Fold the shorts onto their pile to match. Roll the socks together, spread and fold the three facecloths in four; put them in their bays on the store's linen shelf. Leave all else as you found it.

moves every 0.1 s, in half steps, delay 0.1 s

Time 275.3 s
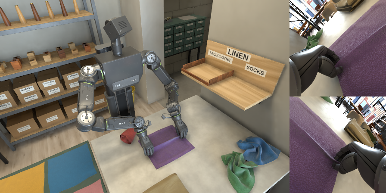C536 R491723413500600499549499413007t513532602i518552605m504553604r489550602l477552592e411653414 L541723440500600499452501588008t513468602i517447604m503446604r489449602l476448592e540688536

R498506502r500498500l500498500 Lt500496499i500504499m500502500r500501500
Rt501506498i499494498m500497499r500498500l500498500 Lm500502500
R498504502i499493498r500498500l500498500 Lr500501500
Rt501507498 Lt500495499i500505499m500502500l500501500
R498504502 L500506502
Rr500499500 Lm500503500r500501500
Rm500497500l500499500 L500504502t500495498r500502500l500501500
Lt500494498i500506498
Ri500493498r500499500 Lm500503499
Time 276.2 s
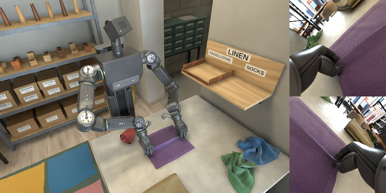C536 R491723413500600499549499413004t513533603i517551605m503550605r489546602l477547592e411653414 L541723440500600499452501588005t514466602i518449604m503448605r489452603l476450592e540688535

Rt501507497m500497499
Rl500499500
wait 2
R498490502500500498500 L497490503498500500500
R496474501497498497500 L499474504497500497500
R496452501493496494500 L499454506493500496500i499506499l501501500
R498434502489496494500 L499436504489500494500
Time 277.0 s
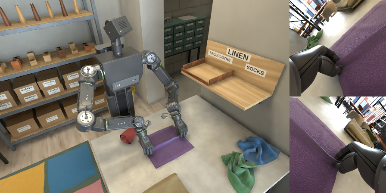C536 R491721413501600499550498413004t513533602i518550605m503550604r489546602l477547592e409652413 L541721440501600499452502588004t514466602i518449604m503449604r489452602l476450592e541687536

R498422500486494491500 L500424502486500491500
R501418496484494490500e485466486 L500416498482500490500t500494498i500506498m500503499r500501500
R502416492480494487500e487462487 L503414495480500489500l500501500
R505416489480494487500 L506414489480500489500
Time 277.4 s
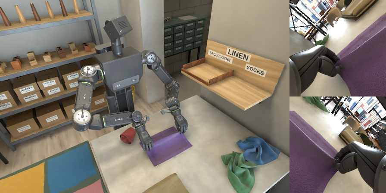C536 R491709412506599491552489415003t513534602i518550605m503550605r489546602l477547592e407647411 L541709440505599490453511587004t513466602i517449605m503450604r489453602l477451592e543686537

R507418487480494487500 L507418485480500489500t500493498
R508424483480494487500 L508424483480500489500
R511436480480494487500 L509436479478500489500
R511448476480494487500 L511448476478500489500i500507498r500501500
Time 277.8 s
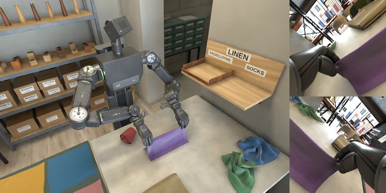C536 R493697409513597480553476419003t513534602i518550605m503550605r489546602l477547592e404643410 L543697437511597479454523585004t514465602i518448605m503449605r489453602l477452592e544685536

R515460470482494488500 L515458470480500489500
R518466463482494488500e495482495 L520466463482500490500
R525470452482494488500 L525470452482500490500t500494498m501504499l500501500
R529474443482494488500 L531476443482500490500
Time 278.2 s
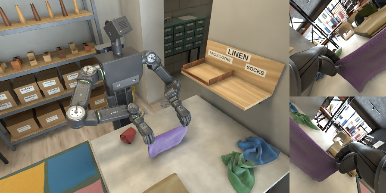C536 R496690404521594471554465424003t513534602i518550605m503550605r489546602l477547592e404640409 L546690432517594469455535582003t514465602i518448605m503449605r489454602l477452592e544685533

R533478434484492488500 L535478434482500490500
R536482430484492488500 L536484430482500490500i499508498e502494455
R533488435486494489500 L532488437484500490500t500493498
R525494450490496492500 L527492451487500493500r500501500
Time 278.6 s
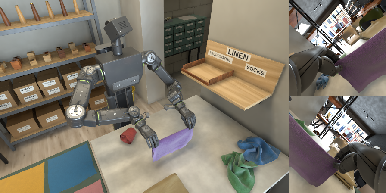C536 R501686393527589464555455429003t514534602i518550605m503550605r489546602l477547592e404640409 L552686421522589460457545578003t514465602i518448606m504450605r489454602l477453592e545684526

R515498469493498494500 L517496471i500509497
Lm500504498l500501500
hold
Lt500493497
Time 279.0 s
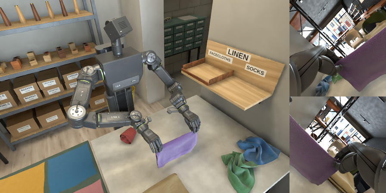C536 R504686388530587461554451432003t514534602i518550605m503550605r489546602l477547592e405640409 L555686415523587457458549577003t514465603i518448606m504450605r489455602l477453592e545684524

hold
hold
hold
hold
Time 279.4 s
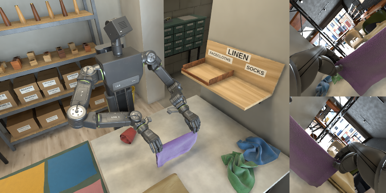C536 R504686388531587461554451432003t514534602i518550605m503550605r489546602l477547592e405640409 L555686415524587457458549576003t514465602i518448606m504450605r489455602l477454592e544684524

hold
hold
hold
hold
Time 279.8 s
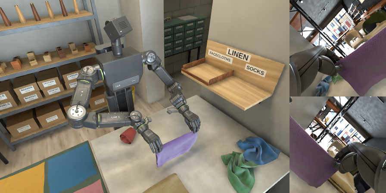C536 R504686388531587461554451432003t514534602i518550605m503550605r489546602l477547592e405640409 L555686415523587457458549576003t514465602i518448606m504450605r489455602l477454592e544684524

hold
hold
hold
hold
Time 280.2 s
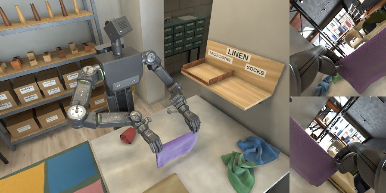C536 R504686388531587461554451432003t514534602i518550605m503550605r489546602l477547592e405640409 L555686415523587457458549576003t514465602i518448606m504450605r489455602l477454592e544684524

hold
hold
hold
hold
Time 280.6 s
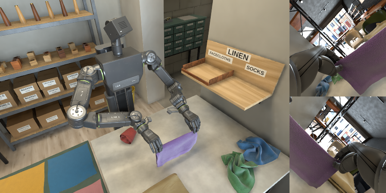C536 R504686388531587461554451432003t514534602i518550605m503550605r489546602l477547592e405640409 L555686415523587457458549576003t514465602i518448606m504450605r489455602l477454592e544684524

hold
hold
hold
hold
